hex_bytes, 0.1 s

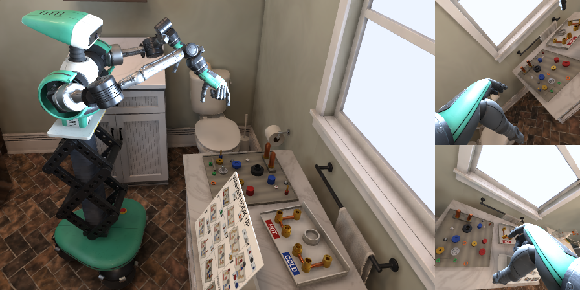R 20 639 1249, 0 100 -1, 98 0 -22, 60, tips 15 -5 124, 15 97 125, 6 44 74, -10 40 66, -21 39 60. L -113 647 1559, 0 100 0, -100 0 1, 96, tips 15 12 123, 21 -106 124, 4 -106 125, -13 -107 122, -28 -104 102. Base. Camera 1884, 3 56 83, 100 -4 0

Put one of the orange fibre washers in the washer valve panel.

7DE7EC8BB80080080084A8018307E07FD7BA7B2800800800800800800800800800800800800800800800000800800800800800800800800800800800800800800800800800800
